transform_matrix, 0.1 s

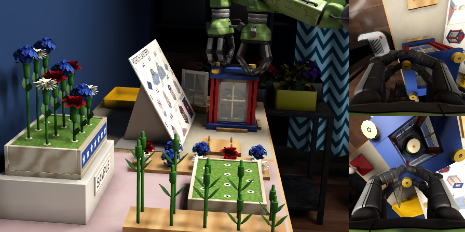R 621 -49 200, -6 3 -100, 50 87 0, 0, tips 19 -10 144, 18 6 142, -18 17 146, -18 -18 146. L 519 81 200, 2 8 -100, 98 -20 0, 0, tips 18 10 143, 18 -6 142, -18 -18 146, -18 17 146. Base. Camera 620 1903 537, 8 -96 -26, -100 -9 3
right matrix: -0.866 0.495 -0.065 0.621 0.494 0.869 0.033 -0.049 0.073 -0.003 -0.997 0.200; gripper: 0.000; thumb: 0.019 -0.010 0.144; index: 0.018 0.006 0.142; middle: -0.018 0.017 0.146; ring: -0.018 -0.018 0.146
left matrix: 0.198 0.980 0.019 0.519 0.977 -0.199 0.078 0.081 0.080 0.003 -0.997 0.200; gripper: 0.000; thumb: 0.018 0.010 0.143; index: 0.018 -0.006 0.142; middle: -0.018 -0.018 0.146; ring: -0.018 0.017 0.146
base: 0.000 0.000 0.000

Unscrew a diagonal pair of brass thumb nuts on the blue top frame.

right matrix: -0.997 0.012 -0.072 0.619 0.012 1.000 0.006 -0.057 0.072 0.005 -0.997 0.201; thumb: 0.019 -0.009 0.144; index: 0.018 0.005 0.142; middle: -0.018 0.005 0.142; ring: -0.018 -0.006 0.142
left matrix: -0.300 0.954 -0.022 0.510 0.950 0.301 0.077 0.080 0.080 0.002 -0.997 0.201; middle: -0.018 -0.006 0.141; ring: -0.018 0.004 0.142
